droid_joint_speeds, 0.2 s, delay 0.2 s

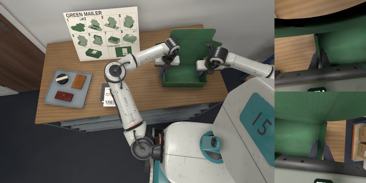R joints 98 21 -88 93 -94 96 -113, 498 -75 30, 18 -8 -98, 8 -99 10, 21. L joints 111 31 -109 90 -71 86 -120, 482 163 16, -5 5 -100, 8 -99 -5, 12. Torso joints 193. Base. Camera 46 234 819, 35 9 -93, 11 -99 -5

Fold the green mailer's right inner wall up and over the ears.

[0.04, 0.00, 0.03, -0.01, 0.03, 0.04, -0.01, 0.88, 0.00, 0.00, 0.00, 0.00, 0.00, 0.00, 0.00, 0.93, 0.000, 0.000, 0.000, 0.00]
